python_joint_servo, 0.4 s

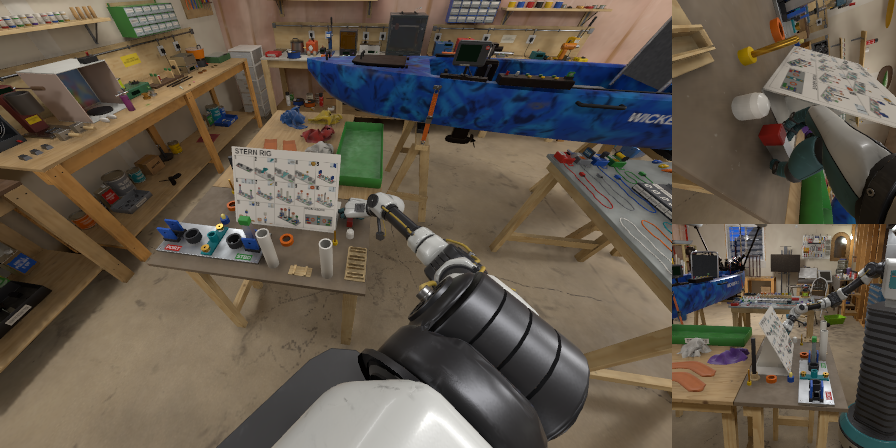R joints 9 46 72 81 -38 -87, 508 -541 883, 49 -31 -81, 69 71 14, 38, tips 15 20 124, 23 73 125, 7 73 125, -10 40 66, -21 40 59. Torso joints 444. Base. Head -41 47. Camera 51 -59 1546, 51 -45 -73, -66 -75 0
arm.servo_j([0.154, 0.810, 1.249, 1.409, -0.670, -1.518])
arm.gripper.move(0.038)
arm.move_thumb(0.015, 0.020, 0.124)
arm.move_index(0.023, 0.073, 0.125)
arm.move_middle(0.007, 0.073, 0.125)
arm.move_ring(-0.010, 0.040, 0.066)
arm.move_little(-0.021, 0.040, 0.059)
torso.move(0.444)
base.move(0.000, 0.000, 0.000)
head.move(-0.720, 0.817)

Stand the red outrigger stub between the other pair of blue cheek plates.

arm.servo_j([0.157, 0.804, 1.241, 1.411, -0.669, -1.528])
arm.gripper.move(0.033)
arm.move_thumb(0.015, 0.025, 0.124)
arm.move_index(0.023, 0.069, 0.125)
arm.move_middle(0.007, 0.069, 0.125)
arm.move_ring(-0.010, 0.040, 0.065)
head.move(-0.717, 0.818)
